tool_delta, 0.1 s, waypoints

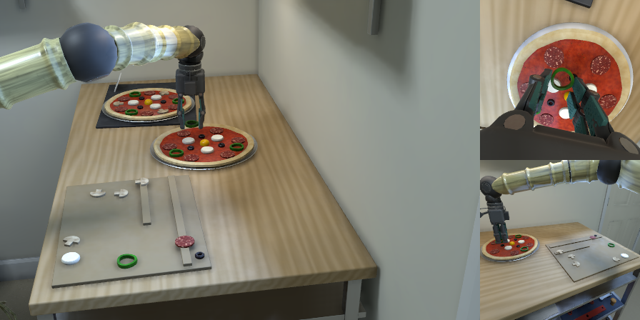R -146 644 1596, -2 100 -1, 100 2 7, 40. Camera 715, 0 44 90, 100 1 0

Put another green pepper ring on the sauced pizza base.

R545521513499501487499
